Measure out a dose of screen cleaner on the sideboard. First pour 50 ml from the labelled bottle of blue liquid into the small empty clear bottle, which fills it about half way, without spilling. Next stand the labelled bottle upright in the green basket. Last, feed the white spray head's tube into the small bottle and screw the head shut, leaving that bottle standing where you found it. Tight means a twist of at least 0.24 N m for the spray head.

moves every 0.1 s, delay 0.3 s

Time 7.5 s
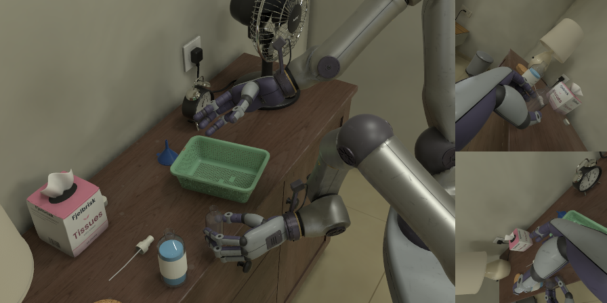C539 R489668484435517426441549564105t516490636i528612638m506613638r483613634 L488720453411518542543500590031t518474636i524427638m505426637r486428634

L501493498501501500500
R500501499501500500500 L502485494500503500500
R498505493502499500500 L502478487500509501500t500472491r500504499
R495509485503497500500 L501475479500515501500
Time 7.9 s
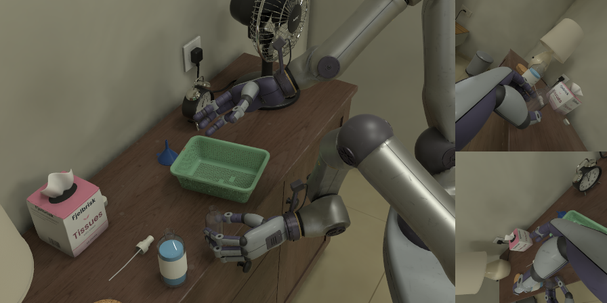C539 R489668484434517426441549564105t516490636i528612638m505613638r483613634 L487720453411517542543500590031t518474636i524427638m506426637r486428633

R493514474506496500500 L500477475499519501500
R491519466509495501500 L500480475499521501500
R490522461511495501500 L499483475499522501500
R490522462512496502500 L498484475499523502500
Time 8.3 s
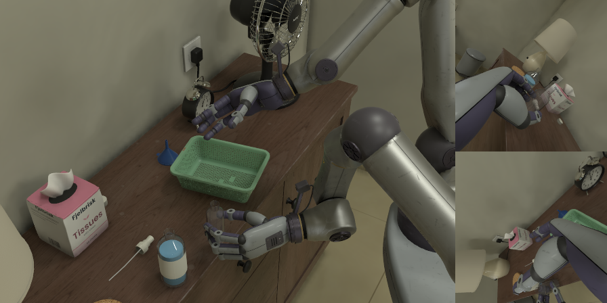C539 R488670481436519426439547564105t516490636i528612638m506613638r483613634 L488712448417517554554500584031t518474636i524427638m505426637r486428634

R490523462514496502500 L496487473500524502500
R490526462515497502500 L494489473500524501500
R489527464516498502500 L493491473499523501500
R489528467516499502500 L492492472499522502500
